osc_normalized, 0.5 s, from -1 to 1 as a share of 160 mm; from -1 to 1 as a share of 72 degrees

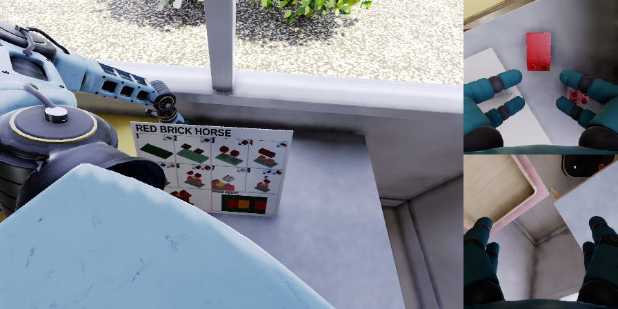R 259 -440 449, 0 0 -100, 0 100 0, 112, tips 19 -66 131, 19 66 131, -19 66 131, -19 -66 131. L 320 486 43, 0 0 -100, 97 25 0, 37, tips 19 27 111, 19 -27 111, -19 -27 111, -19 26 111. Base. Head 40 60. Camera 102 43 722, 38 32 -87, 64 -77 0

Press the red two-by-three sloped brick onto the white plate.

[0.000, 0.000, 0.000, 0.000, 0.000, 0.000, -1.00, 0.000, 0.000, 0.000, 0.000, 0.000, 0.000, 0.000, 0.000, 0.000, 0.000, 0.000, 0.000, -0.013, -0.005, -0.174, 0.003, -0.004, -0.007, 0.33, 0.000, 0.000, 0.000, 0.000, 0.000, 0.000, 0.000, 0.000, 0.000, 0.000, 0.000, 0.000, 0.000, 0.000, 0.000, 0.000, 0.000]
